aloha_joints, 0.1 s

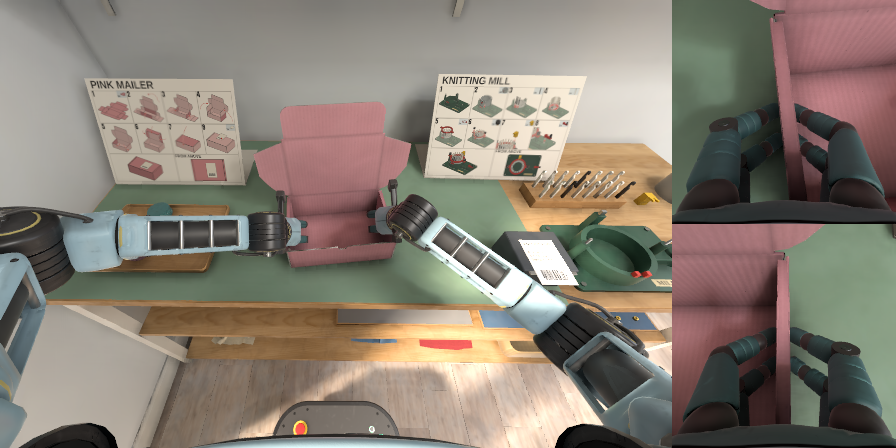R joints 35 31 -50 101 -161 71 -46, 575 -128 833, 62 7 -78, 12 -99 1, 4, tips 19 -10 127, 19 10 128, -19 10 128, -19 -10 128. L joints 78 39 -106 106 -147 63 -2, 542 122 826, 61 -2 -79, -1 -100 1, 3, tips 19 10 128, 19 -10 128, -19 -7 127, -19 13 127. Torso joints 677. Base. Head 0 51. Camera 126 0 1372, 63 0 -78, 0 -100 0
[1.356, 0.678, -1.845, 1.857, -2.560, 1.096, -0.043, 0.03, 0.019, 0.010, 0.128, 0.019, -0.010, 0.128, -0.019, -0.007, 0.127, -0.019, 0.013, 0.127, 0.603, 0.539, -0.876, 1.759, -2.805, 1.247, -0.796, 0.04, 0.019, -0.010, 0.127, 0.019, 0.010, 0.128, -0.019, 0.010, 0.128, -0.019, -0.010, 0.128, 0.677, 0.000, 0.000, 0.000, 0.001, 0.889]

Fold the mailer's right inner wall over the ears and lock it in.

[1.352, 0.667, -1.850, 1.848, -2.572, 1.105, -0.037, 0.00, 0.018, -0.008, 0.119, 0.018, 0.017, 0.111, -0.020, 0.017, 0.113, -0.020, -0.017, 0.108, 0.595, 0.530, -0.886, 1.730, -2.812, 1.225, -0.795, 0.00, 0.019, -0.008, 0.127, 0.019, 0.003, 0.125, -0.019, 0.002, 0.125, -0.019, -0.002, 0.125, 0.676, 0.000, 0.000, 0.000, 0.002, 0.889]
